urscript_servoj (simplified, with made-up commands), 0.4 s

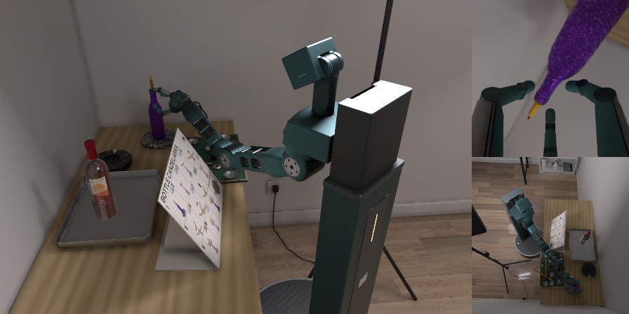R joints 2 63 56 -37 -35 -58, 888 -22 228, 95 30 -1, -30 95 0, 59, tips 0 -38 152, 32 19 152, -33 19 152. Torso joints 364. Base. Camera -511 856 901, 61 -59 -52, -70 -71 -2
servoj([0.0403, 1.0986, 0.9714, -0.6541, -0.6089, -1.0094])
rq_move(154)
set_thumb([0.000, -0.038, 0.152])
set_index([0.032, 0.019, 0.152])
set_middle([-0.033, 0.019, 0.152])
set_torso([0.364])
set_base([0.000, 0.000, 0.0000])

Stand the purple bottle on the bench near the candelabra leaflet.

servoj([0.0265, 1.1925, 0.7578, -0.8001, -0.5298, -0.8442])
rq_move(149)
set_thumb([0.000, -0.039, 0.153])
set_index([0.034, 0.020, 0.153])
set_middle([-0.034, 0.020, 0.153])
set_base([0.000, 0.000, -0.0006])
